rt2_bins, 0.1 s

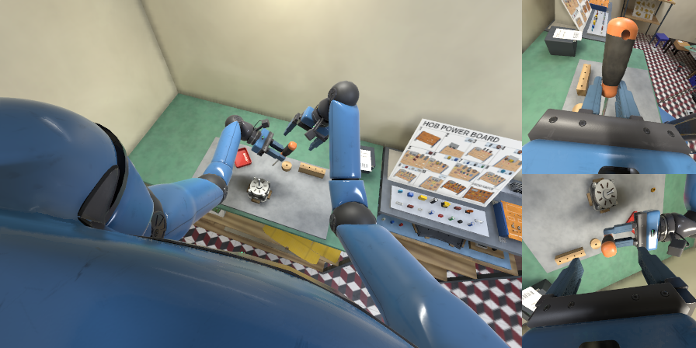R 582 110 320, -3 37 -93, -6 93 37, 94. L 578 160 196, 6 -91 -42, -100 -7 0, 26. Base. Head 25 60. Camera 90 28 912, 45 21 -87, 43 -90 0

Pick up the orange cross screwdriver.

0 128 128 128 128 128 128 0 128 128 128 128 128 128 219 128 128 128 128 128
